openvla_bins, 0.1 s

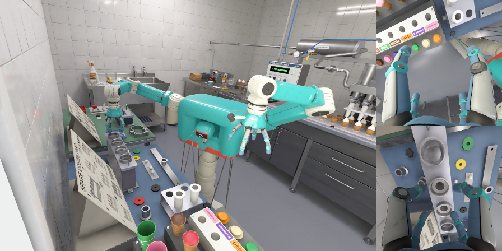R -418 15 1081, -8 92 39, 92 22 -33, 72, tips 0 -43 123, 43 0 123, 0 43 123, -43 0 123. L 222 69 696, -8 92 39, -83 -28 49, 126, tips 0 73 123, 73 0 123, 0 -73 123, -73 0 123. Base. Camera 736, 8 -92 -39

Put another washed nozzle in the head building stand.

128 128 128 128 128 128 146 128 128 128 128 128 128 128 128 128 128 128 128 128 128 128 128 128 128 255 128 128 128 128 128 128 128 128 128 128 128 128 128 128 128
